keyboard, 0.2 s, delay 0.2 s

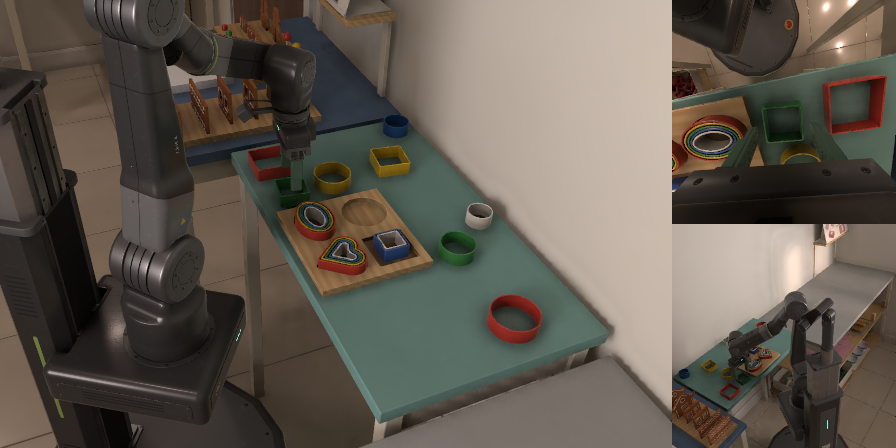R -55 817 1144, 0 100 0, -30 0 95, 69. Base. Camera 877, 3 64 77, 100 -4 0

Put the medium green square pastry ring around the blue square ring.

> f14
